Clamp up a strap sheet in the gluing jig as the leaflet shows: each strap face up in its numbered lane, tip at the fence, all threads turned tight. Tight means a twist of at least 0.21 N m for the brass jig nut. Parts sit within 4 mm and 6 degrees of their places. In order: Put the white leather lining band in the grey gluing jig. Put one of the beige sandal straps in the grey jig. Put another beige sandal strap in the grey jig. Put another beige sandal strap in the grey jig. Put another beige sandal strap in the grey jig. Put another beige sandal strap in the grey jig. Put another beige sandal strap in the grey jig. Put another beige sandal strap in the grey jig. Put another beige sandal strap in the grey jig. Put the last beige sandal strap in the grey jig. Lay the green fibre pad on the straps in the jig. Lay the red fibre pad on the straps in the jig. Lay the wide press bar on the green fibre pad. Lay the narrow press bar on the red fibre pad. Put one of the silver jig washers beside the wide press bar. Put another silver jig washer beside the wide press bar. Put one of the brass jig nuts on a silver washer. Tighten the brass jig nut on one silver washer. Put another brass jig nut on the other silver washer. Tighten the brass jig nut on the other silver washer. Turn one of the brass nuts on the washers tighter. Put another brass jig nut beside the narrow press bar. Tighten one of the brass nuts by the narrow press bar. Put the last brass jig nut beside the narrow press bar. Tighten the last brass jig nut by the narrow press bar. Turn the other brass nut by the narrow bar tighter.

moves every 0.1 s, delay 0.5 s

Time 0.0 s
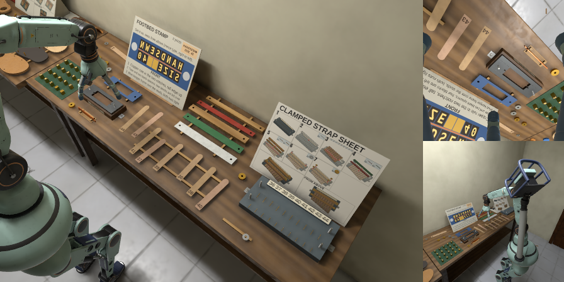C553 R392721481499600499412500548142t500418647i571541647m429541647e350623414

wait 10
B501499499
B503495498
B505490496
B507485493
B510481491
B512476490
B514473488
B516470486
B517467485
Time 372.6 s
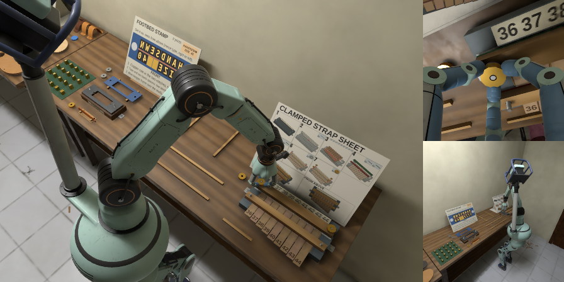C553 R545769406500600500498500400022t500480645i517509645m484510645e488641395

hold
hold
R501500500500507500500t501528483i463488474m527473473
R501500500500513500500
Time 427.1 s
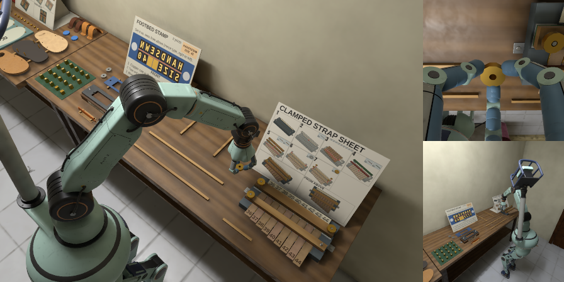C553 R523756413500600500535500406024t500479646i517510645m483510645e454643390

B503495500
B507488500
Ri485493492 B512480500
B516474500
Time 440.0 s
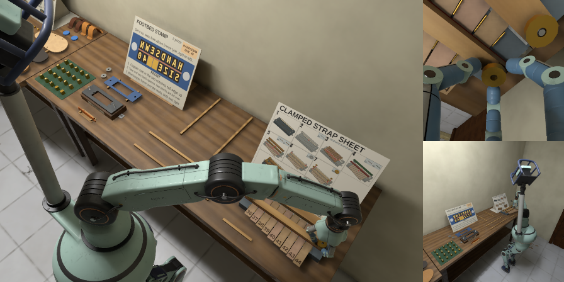C553 R590769346500600500596500472035t500475647i522513647m478513646e507680355

R500500500499442500500
R500500500499442500500
R500500500499442500500
R500500500499442500500
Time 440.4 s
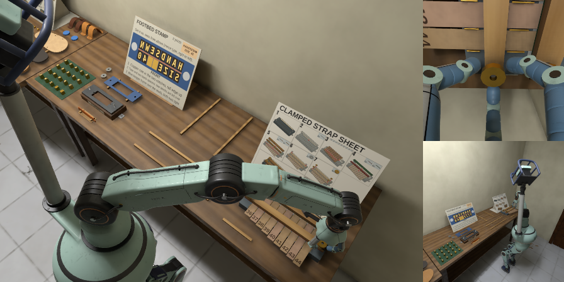C553 R590769346500600500583500556035t500474647i522513647m478513646e507680355

R500500500500442501500
R500500500500442501500
R500500500499443500500
R500500500499446499500
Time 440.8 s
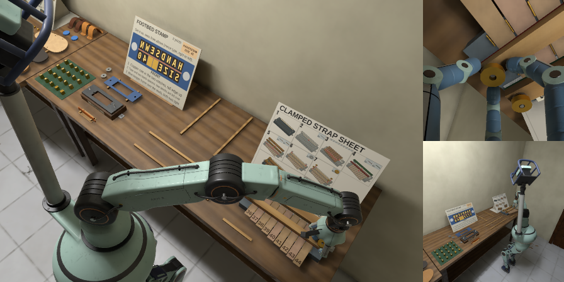C553 R590769346500600500509500600035t500474647i522513647m478513646e507680355

R500500500500466500500
R500500500
hold
hold
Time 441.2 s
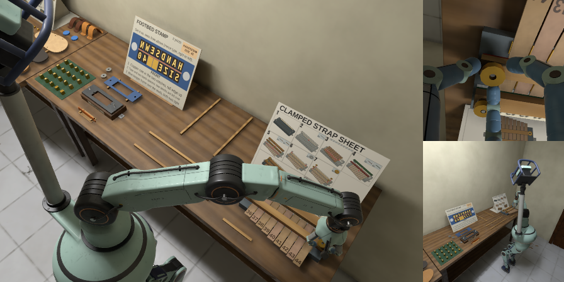C553 R590769346499600500429499571035t500474647i522513647m478513646e507680355

Rt500505500i496498500m504498500
hold
R500500500500501500500t500505500i496498500m504498500
Rt500501500i496498500m504498500
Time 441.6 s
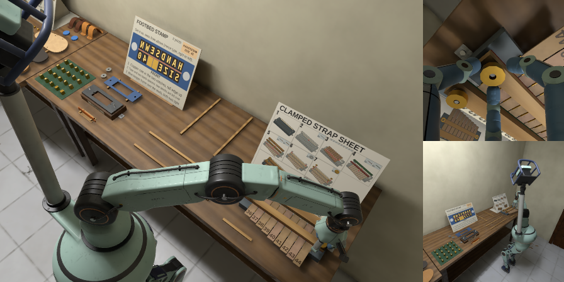C553 R590769346500600500407500537035t500474647i522513647m478513646e507680355

R500500500500502500500t500504498i495497498m504498498
R500500500500507500500t500510496i489494495m510494495
R500500500500527500500t500514493i484491491m515491491
R500500500500547500500t500514494
R500500500500555499500t500514494i484491491m515490492
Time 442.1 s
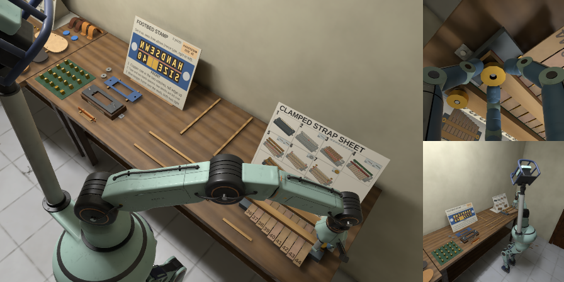C553 R590769346500600500407500538028t500478647i519511647m481511646e507680355

R500499500501558499500t500514493i483490490m515490491
R500499500501559500500
R500500500501558500500
R500499500501558500500t500514494i483491491
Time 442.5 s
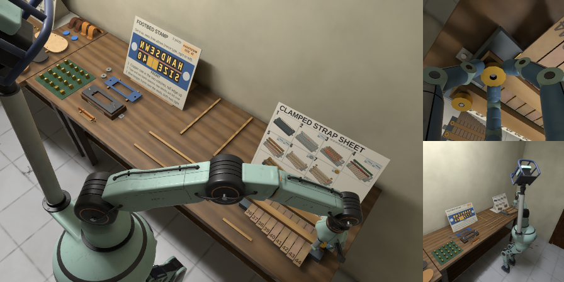C553 R590769346500600500422500562024t500480646i517510646m483510645e507680355

R499499500501558500500
R500500500500559500500
R500499501500559500500
R500499501501558500500
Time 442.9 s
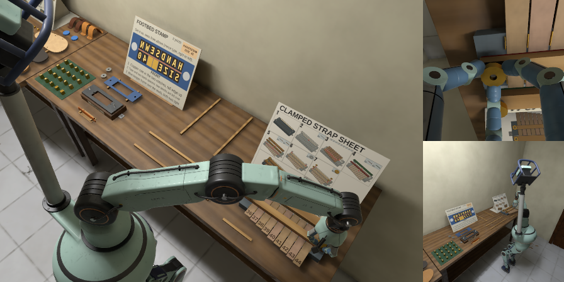C553 R590769346500600500497500600023t500480646i517510646m483510645e507680355

R500500500501557500500
R500499500501558499500
R500499500500558499500
R500500500500557500500
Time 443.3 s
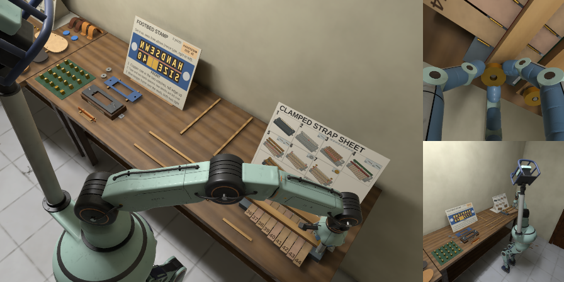C553 R590769346500600500576500565023t500480646i517510646m483510645e507680355

R500500500501558500500
R500499500501559499500
R500499500501559499500
R500500501500558500500
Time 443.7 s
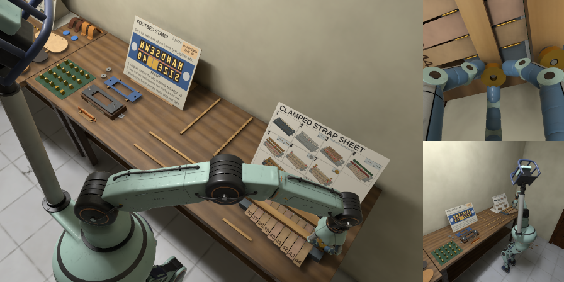C553 R590769346500600500599500483023t500480646i517510646m483510645e507680355

R500500500500557500500
R500499500501559500500
R500499500501559500500
R500500500500558500500i484489490m515489491
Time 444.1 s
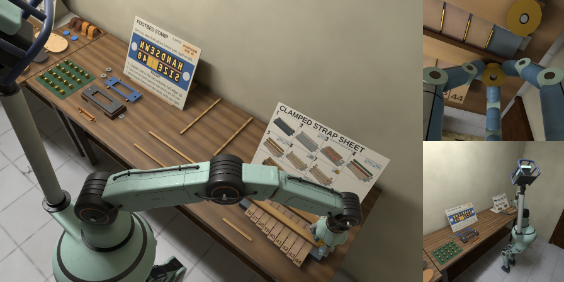C553 R590769346500600500549500413023t500480646i517510646m483510645e507680355

R500500500500558500500
R500499501500558499500
R500500500500554499500
R500500500500533500500
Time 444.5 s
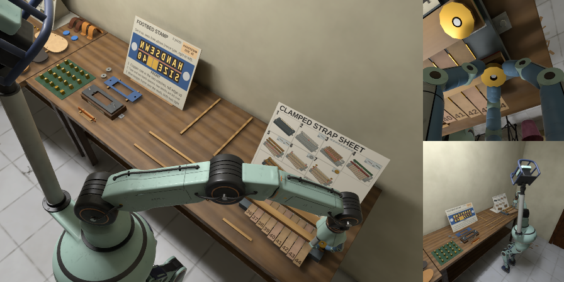C553 R590769346500600500465500406023t500481646i517510646m483510645e507681355

R500499500500512500500
R500499500500502500500
hold
Rt500510495i487492493m512492494
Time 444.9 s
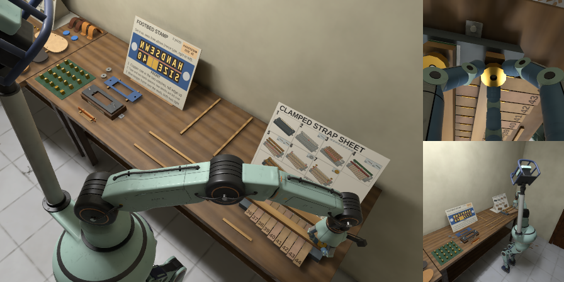C553 R590769346500600500406500467023t500481646i517510646m483510645e507680355

Rt500504498i495497498m504497498
R500499501500499500500t500499500i501500500m499500500
R501500501500497500500t500497500i503502500m497502500
R501500500500492500500t500497500m497502500
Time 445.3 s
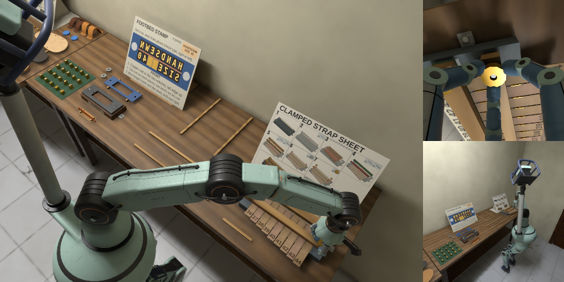C553 R590769346500600500401500486023t500480646i517510646m483510645e507680355

R500500500500473500500
R500500500500453500500i501500500m499500500
R500500500499444500500t500499500
R500500500499442500500t500499500
R500500500499442501500t500498500i501501500m499501500
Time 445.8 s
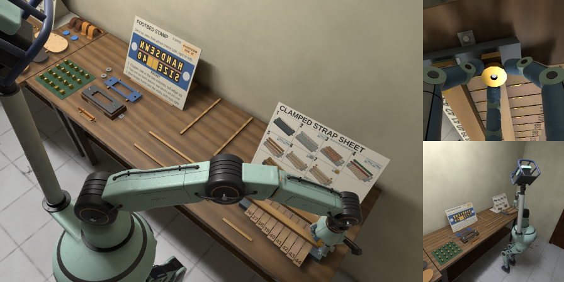C553 R590769346500600500402500480029t500477646i520512646m481512646e507680355

R500500500499442501500
R500500500500442500500i501501501m499501501
R500500500500442500500m499501501
R500500500500442500500
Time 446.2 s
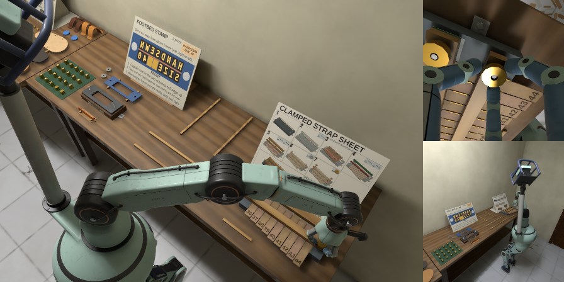C553 R590769346500600500445500417032t500476646i521512646m479512646e507680355

R500500500500442500500i501500500
R500500500499443500500
R500500500499443500500
R500500500499441501500
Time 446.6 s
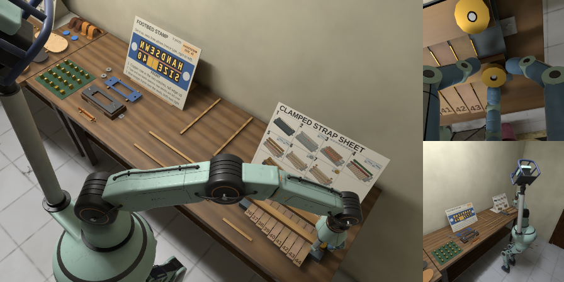C553 R590769346500600500529500404035t500474646i522513647m478513646e507680355

R500500500499442501500
R500500500500443500500
R500500500500442500500
R500500500499442500500
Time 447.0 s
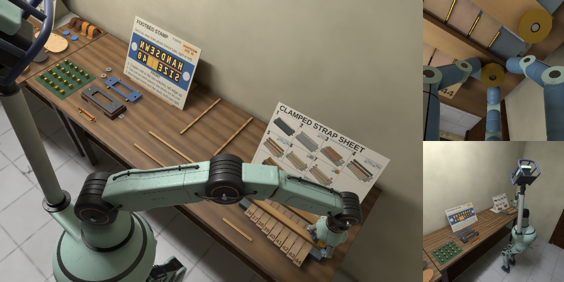C553 R590769346501600500592500461035t500474646i523513647m478513647e507680355

R500500500499441500500
R500500500499442500500
R500500500499442500500
R500500500499443501500
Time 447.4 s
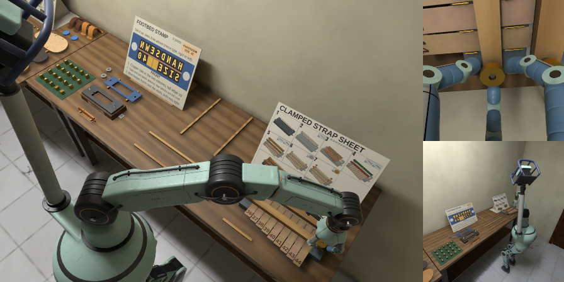C553 R590769346500600500589500546036t500474646i523513647m478513647e507680355

R500500500499442501500
R500501500500441500500
R500500500500442500500
R500500500499442500500
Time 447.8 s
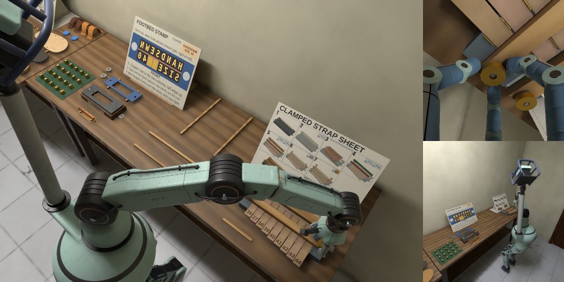C553 R590769346500600500520500598036t500474646i523513647m478513647e507680355

R500500500499446500500
R500500500500466500500
R500500500500488500500
hold
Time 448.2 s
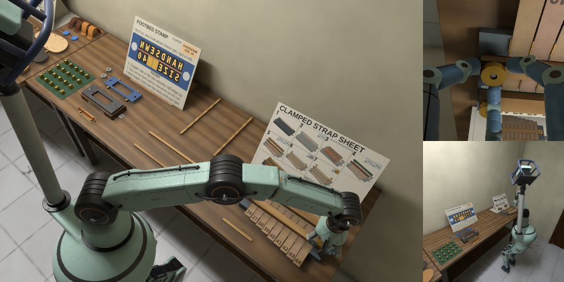C553 R590769346500600500438500578036t500474646i523513647m478513647e507681355

hold
Rt500504500i495498500m504497500
hold
R500500500500501500500t500504500i495498500m504497500
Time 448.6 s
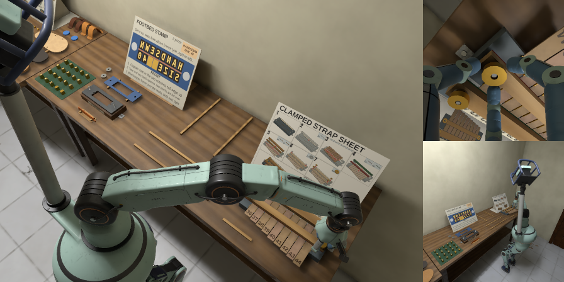C553 R590769346500600500407500536036t500474646i523513647m478513647e507681355

Rt500504500i496498500m504498500
R500500500500502500500t500502499i495497498m504498498
R500500500500507500500t500506497i490494495m509495495
R500500500500527500500t500509496i486492493m513492493
R500500500501547500500m512493494
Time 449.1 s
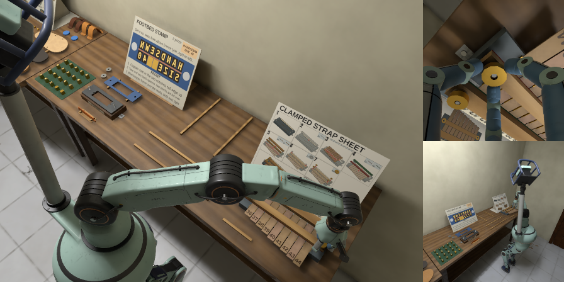C553 R590769346500600500407500537028t500478646i519511647m481511647e507681355

R500499500501556500500t500509496i486493493m512492494
R500499500500558500500t500511495i484492491m513491492
R500500500500558500500t500512494i482491490m515490491
R500499500501558499500t500513494m516490491
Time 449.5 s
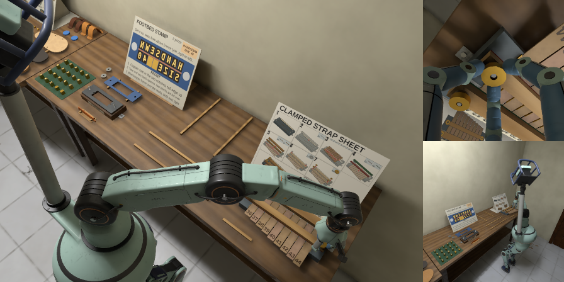C553 R590769346500600500416500554024t500480646i518510647m483510646e507681355

R500499500501558499500
R500499500501558500500
R500499500501558500500
R500499500500558500500
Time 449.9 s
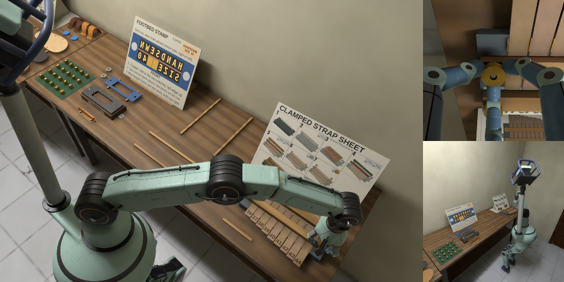C553 R590769346500600500486500599024t500480646i518509646m483509646e508681355

R500499501500558500500
R500499501501559500500
R500499501501558500500
R500499500501558499500
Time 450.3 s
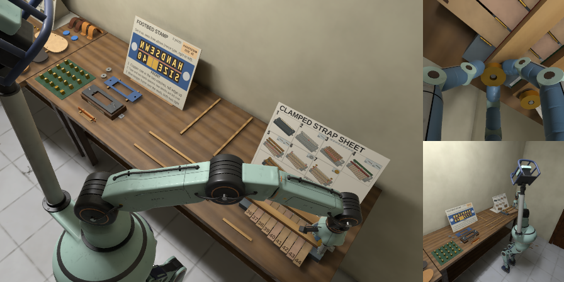C553 R590769346500600500568500573023t500480645i517510646m483509646e507680355

R500499501501558499500
R500499501501558500500
R500499501500557500500
R500499501500558500500
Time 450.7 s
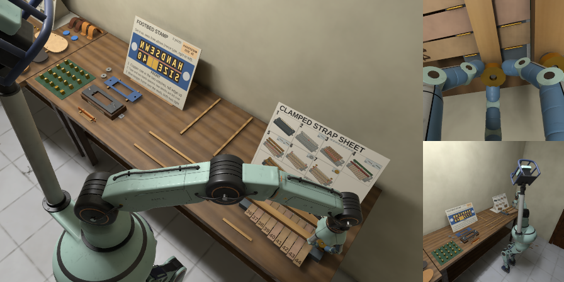C553 R590769346500600500600500494023t500480645i517510646m483509646e508681355

R500499501501558499500
R501499500501558499500
R501499501500558500500
R501499501500558500500
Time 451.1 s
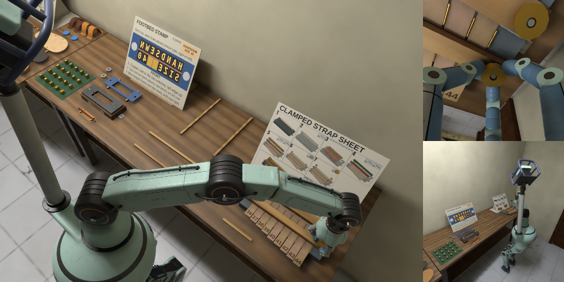C553 R590769346500600500559500419023t500480645i517510646m483509646e507681355

R500499501501559499500
R500499500501559499500
R501499500500558500500
R501499500500554500500
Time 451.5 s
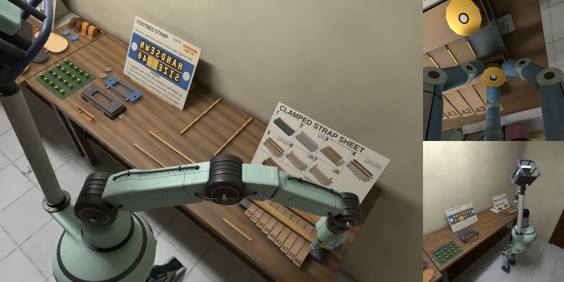C553 R590769346500600500476500403023t500480645i517510646m483510646e508681355

R500499501500533500500
R500499500500512500500
hold
Rt500510495i485492492m514492492
